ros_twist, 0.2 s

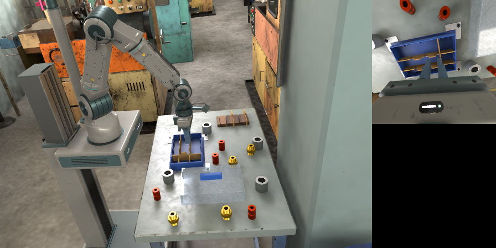R 435 -62 98, 0 0 -100, -3 -100 0, 16. Base. Camera 598 -1079 796, -14 84 -52, 99 9 -11

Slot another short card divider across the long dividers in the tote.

twist: {linear: {x: 0.090, y: 0.128, z: 0.011}, angular: {x: -0.01, y: 0.00, z: -0.72}}
gripper: {position: 0.016}
cmd_vel: {linear: {x: 0.000, y: 0.000}, angular: {z: 0.00}}
